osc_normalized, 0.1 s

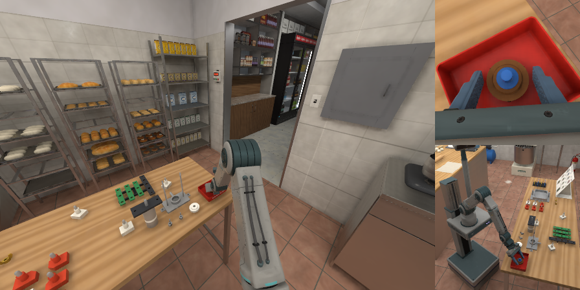R 684 -33 27, 67 1 -74, 0 -100 -1, 66. Base. Camera 11 125 697, 85 -24 -47, -27 -96 0

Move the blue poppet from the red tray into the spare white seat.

[0.003, -0.001, 0.037, 0.000, 0.000, 0.000, -0.20, 0.000, 0.000, 0.000]
